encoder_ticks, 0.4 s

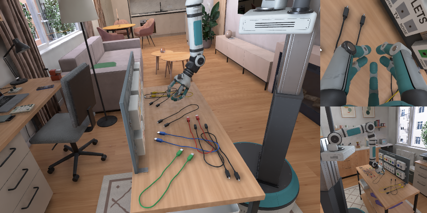R joints -30 70 113 -19 -45 103, 480 313 905, 42 52 -74, 63 -76 -17, 27, tips 0 -22 146, 20 -6 146, 13 17 146, -13 18 146, -21 -7 146. Torso joints 943. Base. Camera 21 1221 1410, 45 -75 -48, -88 -47 -9
1706,2846,3335,1828,1534,3221,27,0,-22,146,20,-6,146,13,17,146,-13,18,146,-21,-7,146,943,0,0,2048

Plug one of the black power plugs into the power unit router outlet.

1685,2901,3180,1572,1663,3340,15,0,-21,147,20,-6,146,12,16,147,-12,17,147,-19,-7,146,943,0,0,2048
